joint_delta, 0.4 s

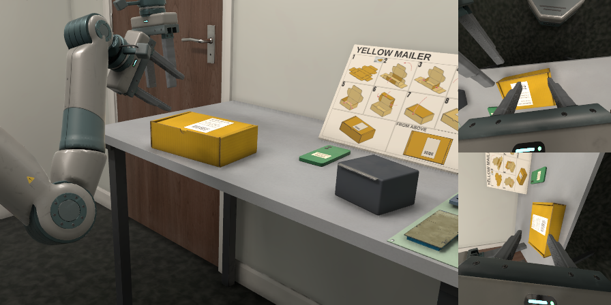R joints 35 18 -22 133 -156 97 -68, 649 -117 184, 78 33 -53, -50 -17 -85, 70. L joints 113 12 -115 82 -64 67 77, 671 -6 184, 5 -13 -99, -28 95 -14, 70. Torso joints 648. Base. Camera 200 -1145 403, 48 82 -31, 86 -50 2

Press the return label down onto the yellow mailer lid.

done
